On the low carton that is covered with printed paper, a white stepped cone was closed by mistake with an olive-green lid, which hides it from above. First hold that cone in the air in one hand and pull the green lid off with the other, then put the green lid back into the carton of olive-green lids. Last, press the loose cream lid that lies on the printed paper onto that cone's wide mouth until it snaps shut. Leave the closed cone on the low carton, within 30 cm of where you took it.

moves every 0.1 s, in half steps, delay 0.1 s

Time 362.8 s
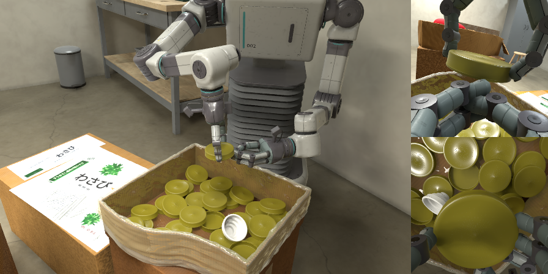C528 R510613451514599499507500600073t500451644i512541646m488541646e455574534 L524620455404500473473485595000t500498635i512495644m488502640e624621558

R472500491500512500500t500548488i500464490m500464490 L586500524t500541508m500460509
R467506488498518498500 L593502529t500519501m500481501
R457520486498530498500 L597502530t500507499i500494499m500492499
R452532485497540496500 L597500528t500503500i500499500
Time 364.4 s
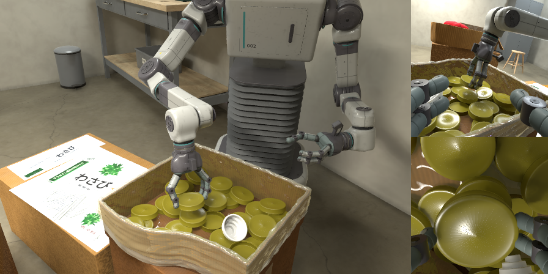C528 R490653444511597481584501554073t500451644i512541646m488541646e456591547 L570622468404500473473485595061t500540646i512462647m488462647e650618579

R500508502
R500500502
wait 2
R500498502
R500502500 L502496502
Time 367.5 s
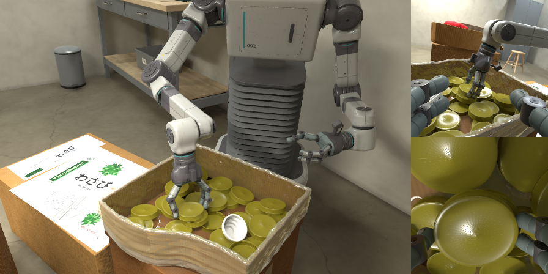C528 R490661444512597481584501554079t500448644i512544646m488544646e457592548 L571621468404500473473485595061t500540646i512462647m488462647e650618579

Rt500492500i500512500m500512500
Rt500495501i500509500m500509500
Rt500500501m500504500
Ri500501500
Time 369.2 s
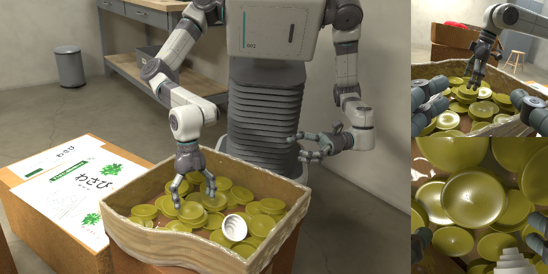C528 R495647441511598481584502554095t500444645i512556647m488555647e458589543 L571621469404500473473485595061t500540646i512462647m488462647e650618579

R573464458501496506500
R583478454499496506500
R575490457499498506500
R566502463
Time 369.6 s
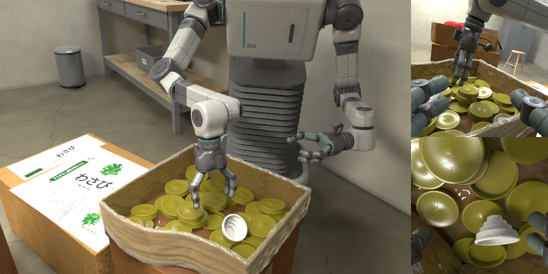C528 R510642431507598482582505557095t500443645i512556647m488555647e471586532 L571621468404500473473485595061t500540646i512462647m488462647e650618579

R554510471
R537510481
R522506490
R509500494
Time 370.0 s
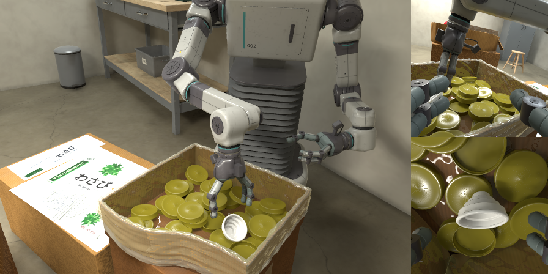C528 R519645426506598482582505557095t500443645i512556647m488556647e480584527 L571621468404500473473485595061t500540646i512462647m488462647e650618579

hold
R500496502
hold
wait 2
R500508500t500503500i500498500m500498500
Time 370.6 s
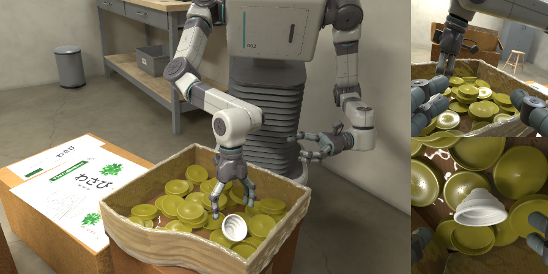C528 R520645426506598482582505557095t500443645i512556647m488556647e481584527 L571621468404500473473485595061t500540646i512462647m488462647e650618579

R500520498t500508501i500495501m500495501
R502536498t500503500i500498500m500498500
R501546496t500506500i500495500m500495500
R503544495t500497500i500500499m500501500
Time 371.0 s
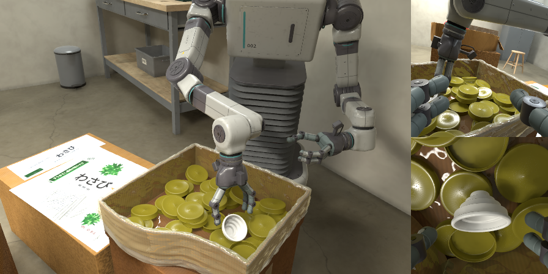C528 R520652425506598482582505556086t500449646i512552647m488552647e484585526 L571621468404500473473485595061t500540646i512462647m488462647e650618579

R503534495t500501500i500497500m500497500
R502522498t500499500m500498500
R500514500500500500500t500505500i500492500m500492500
R500506500t500510500i500488500m500489500
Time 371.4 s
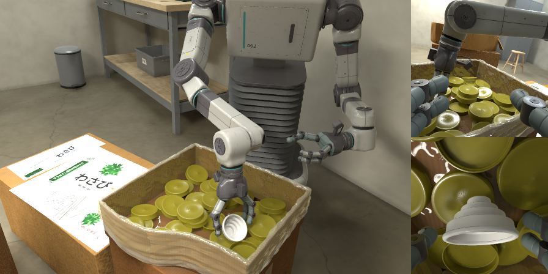C528 R520659424506598482582505557082t500449646i512548647m488549647e488585526 L571621468404500473473485595061t500540646i512462647m488462647e650618579

Rt500511500i500488500m500488500
R500496502i500489500m500488500
Rt500494500i500495500m500501500
Rt500496500i500499500m500500499
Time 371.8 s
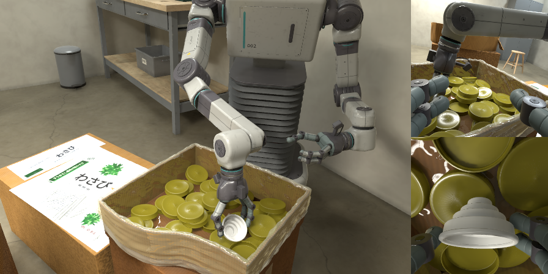C528 R520659424506598482582505557067t500455646i512536647m488541647e489584525 L571621468404500473473485595061t500540646i512462647m488462647e650618579

Rt500504499i500498499m500497499
Rt500512499i500492499m500491499
Rt500515499i500490499m500489499
Rt500512499i500491499m500488499
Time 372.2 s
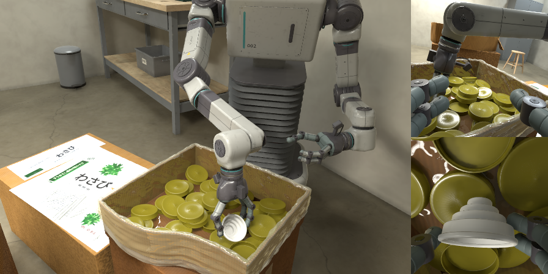C528 R520659424506598482582505557063t500457645i512534646m488540646e489584525 L571621468404500473473485595061t500540646i512462647m488462647e650618579

Rt500514498i500489498m500485498
hold
hold
Rt500513499
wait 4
R499496504
hold
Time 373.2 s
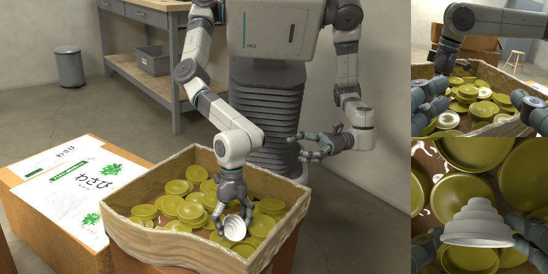C528 R520659424506598482582505557059t500458645i512532646m488538646e489584525 L571621468404500473473485595061t500540646i512462647m488462647e650618579

hold
hold
R499488504
R499478504
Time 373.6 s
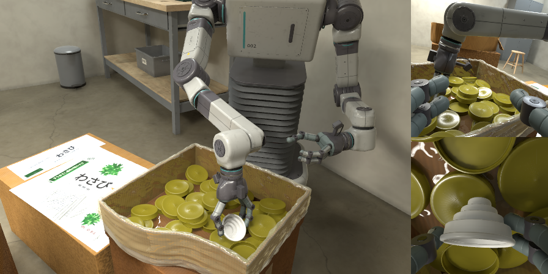C528 R520658424506598482582505557059t500458645i512531646m488538646e488585526 L571621468404500473473485595061t500540646i512462647m488462647e650618579

R495466507
R494452509
R490440512
R485432519498504500500
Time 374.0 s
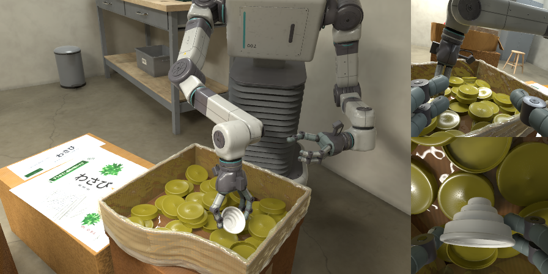C528 R519650425506598482582505557059t500459645i512531646m488538646e483584527 L571621468404500473473485595061t500540646i512462647m488462647e650618579

R471430530494512501500
R455432543490520502500e429510536
R440436558487528505500e418516552
R426440569485534505500
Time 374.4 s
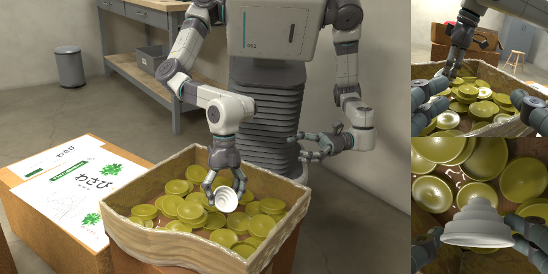C528 R511636433501597475589510545059t500459645i512531646m488538646e468587535 L571621468404500473473485595061t500540646i512462647m488462647e650617579

R417450577482540503500
R409458578482542503500
R407474579483540505500
R405488579483538505500
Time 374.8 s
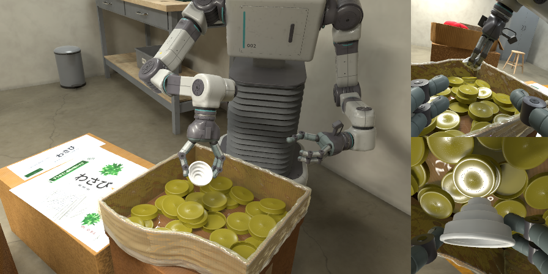C528 R492628449490592463597517516059t500459645i512531646m488538646e452591553 L571621469404500473473485595061t500540646i512462647m488462647e650617579

R401500580483538505500
R401506578483538505500
R401508578483538505500
R399508580483538505500
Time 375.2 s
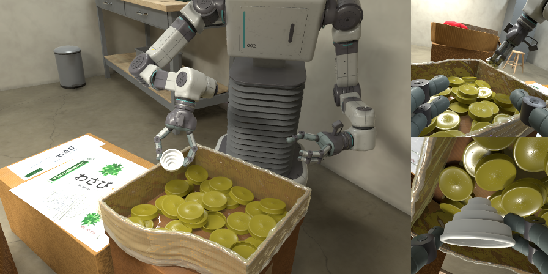C528 R471629465475587457597521487059t500459645i512531646m488538646e439591574 L571621469404500473473485595061t500540646i512462647m488462647e650618579

R399508580483538505500
R399508578483538505500
R399508578483538505500
R399508580483538505500
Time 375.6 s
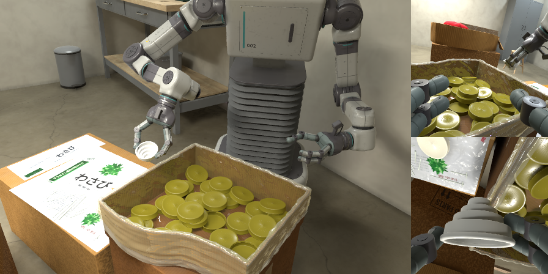C528 R450631481461580455589520459059t500459645i512531646m488538646e430583594 L571621469404500473473485595061t500540646i512462647m488462647e650618579

R401512580483538505500
R405518577483536505500
R420532570485532505500e480450545
R433550568487530505500e490468534
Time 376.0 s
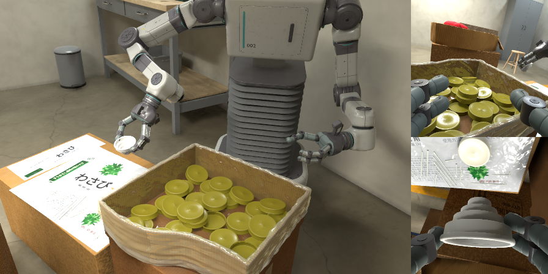C528 R431635497447573457575516436059t500459645i512531646m488538646e424570608 L571621469404500473473485595061t500540646i512462647m488462647e650618579

R453570562489526504500
R466584557491522504500
R476598555493520503500
R478602553490518502500
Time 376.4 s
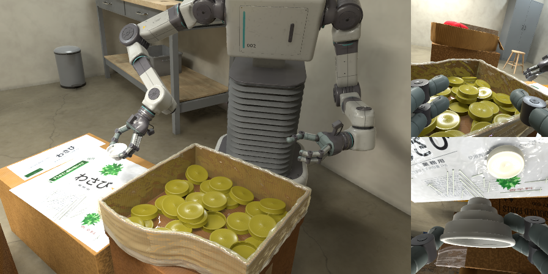C528 R422653509438569462563513423059t500459645i512531646m488538646e427573613 L571621469404500473473485595061t500540646i512462647m488462647e650618579

R483598548492516501500
R485590541494514501500
R491580530494510501500
R494568523
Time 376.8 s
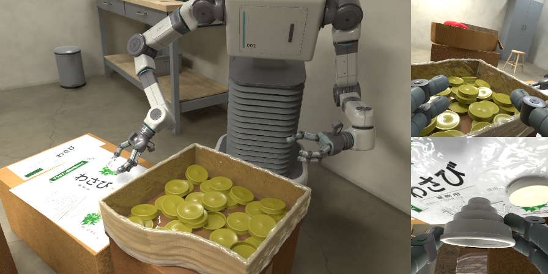C528 R418672518434566465554510417059t500459645i512531646m488538646e434584616 L570621469404500473473485595061t500540646i512462647m488462647e650618579

R499556515498502500500e521532494
R500540508
R501526504
R503516504
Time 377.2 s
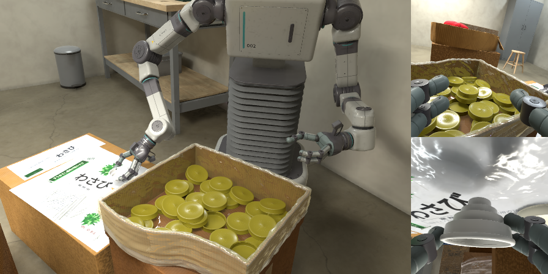C528 R418682520434566465553509416059t500459645i512531646m488538646e437589616 L571621468404500473473485595061t500540646i512462647m488462647e650618579

hold
hold
R500496500
hold
hold
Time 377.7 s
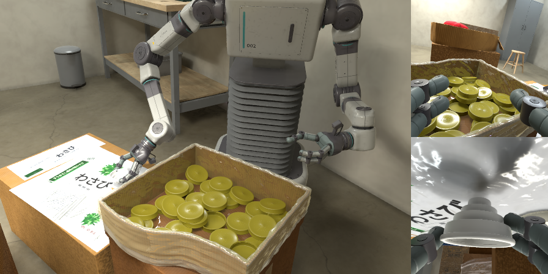C528 R418683520434566465554509416059t500459645i512531646m488538646e438589615 L571621469404500473473485595061t500540646i512462647m488462647e650618579

R500498502
R500502502
R500506502
R500506500
R500506500
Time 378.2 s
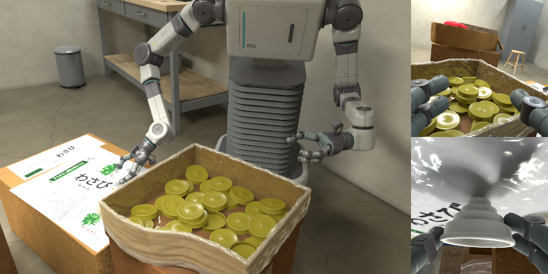C528 R418685520434566465554509416059t500459645i512531646m488538646e438590615 L571621469404500473473485595061t500540646i512462647m488462647e650618579

R502506500
R502506500
R500504500
R500504502
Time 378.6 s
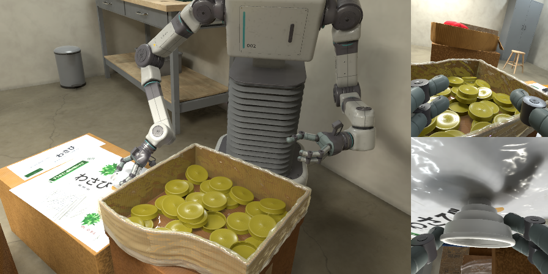C528 R418687520434566465553509416059t500458645i512531646m488538646e439591615 L571621469404500473473485595061t500540646i512462647m488462647e650618579

R502496502
hold
hold
hold
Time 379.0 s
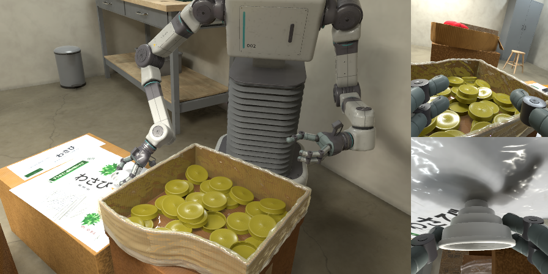C528 R418687520434566465554509416057t500459645i512530646m488537646e439591615 L571621469404500473473485595061t500540646i512462647m488462647e650618579

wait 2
Rt500508499i500496499m500492499
Rt500502500i500499500m500498500
Rt500499500i500501500m500501500
Rt500499500i500501500m500501500
Rt500498500i500502500m500502500
Rt500498500i500502500m500502500
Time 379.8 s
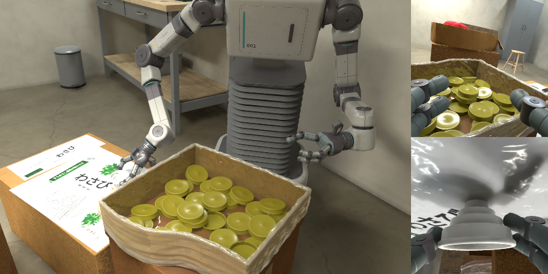C528 R418687520434566465554509416062t500457645i512532646m488539646e439591615 L571621469404500473473485595061t500540646i512462647m488462647e650618579

Rt500494500i500510500m500507500
Rt500489500i500518501m500511500
Rt500485500i500522501m500515500
Rt500490500
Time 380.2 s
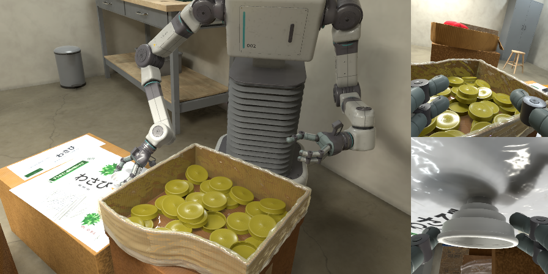C528 R418687520434566465554509416081t500448646i512545647m488548646e439591615 L571621469404500473473485595061t500540646i512462647m488462647e650618579

Rt500496500m500507500
hold
hold
hold
hold
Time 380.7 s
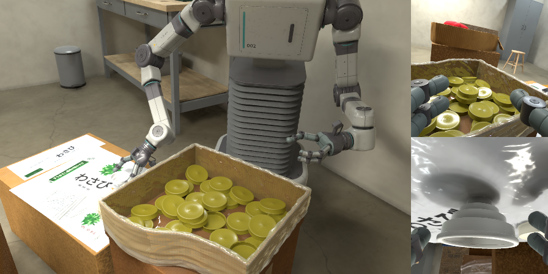C528 R418687520434566465554509416098t500442646i512556647m488557647e439591615 L571621469404500473473485595061t500540646i512462647m488462647e650618579

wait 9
R500494502t500498500i500503500m500502500
R502484502
R502474502m500502500
R505462503502500500500
R505456503503500495500
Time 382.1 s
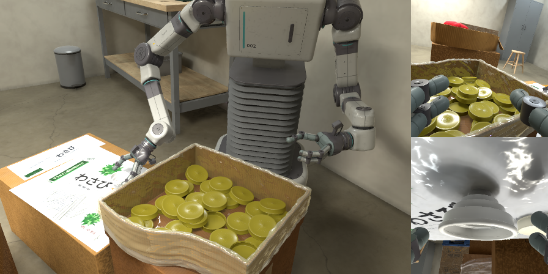C528 R419682520434566465554509416102t500440646i512559647m488558647e437589616 L571621469404500473473485595061t500540646i512462647m488462647e650618579

R503458504508498488500
R498464502512496479500
R496474503517492470500
R496480501520492464500
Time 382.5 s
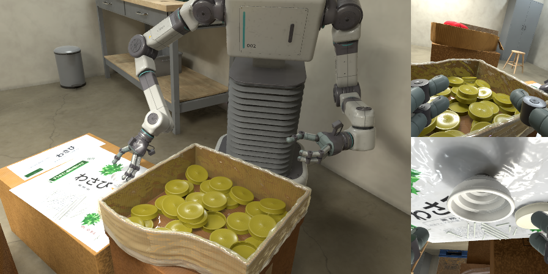C528 R419676521445577469557508419102t500440646i512559647m488559647e430579616 L571621469404500473473485595061t500540646i512462647m488462647e650618579

R496482501523492459500
R496484501523492461500
R494484501523492461500
R496484501520492464500
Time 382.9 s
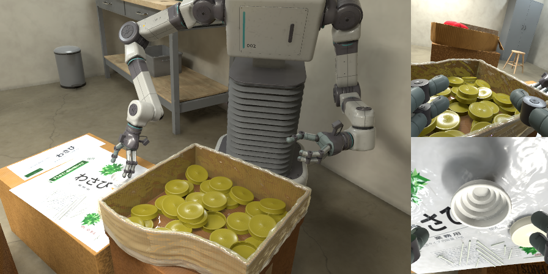C528 R418674521470593480564504423102t500440646i512559647m488559647e423566612 L570621469404500473473485595061t500540646i512462647m488462647e650618579

R498486502515494473500
R501492504509498484500
R500494502505500493500
R500496502502500498500
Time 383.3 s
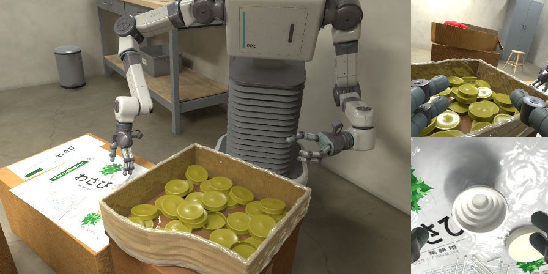C528 R418673521484598486566500425102t500440646i512559647m488559647e421562610 L570621469404500473473485595061t500540646i512462647m488462647e650618579

hold
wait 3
R502496500
hold
hold
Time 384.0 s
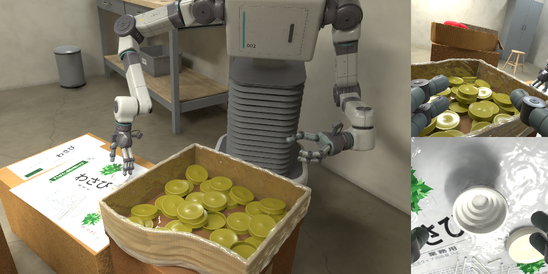C528 R418673521484598486566500425102t500440646i512559647m488559647e421562609 L570621469404500473473485595061t500540646i512462647m488462647e650618579

hold
R500498492502496500500
R497498476504494497500t500499500i500501500m500501500
R495498454505488495500
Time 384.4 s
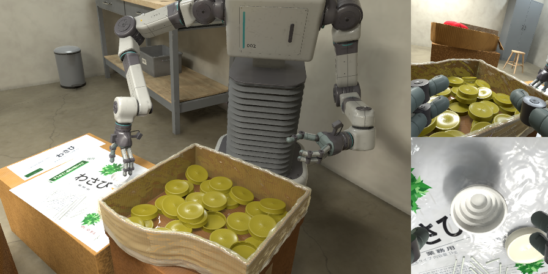C528 R418673519485598487568501427102t500440646i512559647m488559647e422565608 L571621469404500473473485595061t500540646i512462647m488462647e650618579

R494498434507484493500m500501500
R492502416509484492500
R490506404507484493500
R493510410505490495500
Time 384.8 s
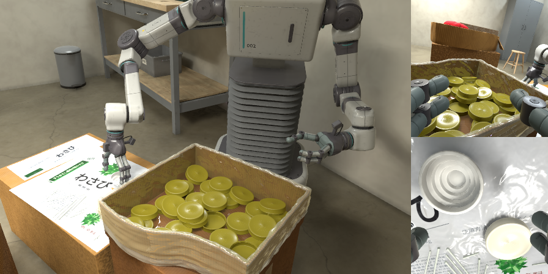C528 R416674502492599491576500435103t500439646i512560647m488559647e427579597 L570621468404500473473485595061t500540646i512462647m488462647e650618579

R494512424
R497510443500498500500
R498506468
R497500486
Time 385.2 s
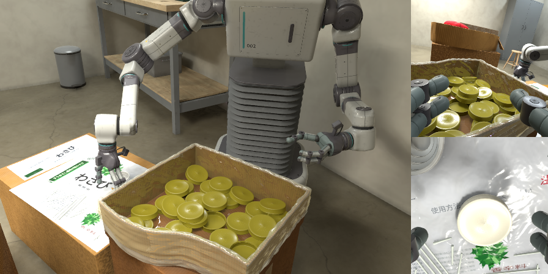C528 R415677490494600492578500437103t500439646i512560647m488559647e433586585 L571621468404500473473485595061t500540646i512462647m488462647e650618579

R499498496
R500496500
hold
Rt500503500i500498500m500498500
R500506498t500505500m500497500
R497518494t500518501i500487501m500487501
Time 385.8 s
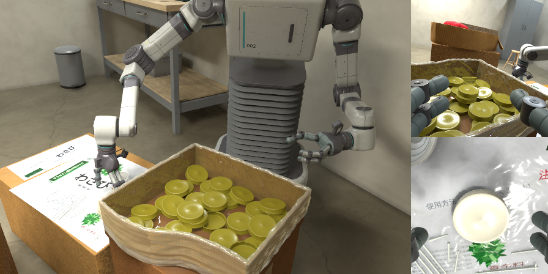C528 R415677489494599492577500437101t500440646i512559647m488559647e433587584 L571621469404500473473485595061t500540646i512462647m488462647e650618579

R496536491t500501500i500499500m500498500
R493546487t500512500i500489500m500489500
R496544489t500492499i500505499m500505499
R497536493500498502500t500495499i500501499m500499499
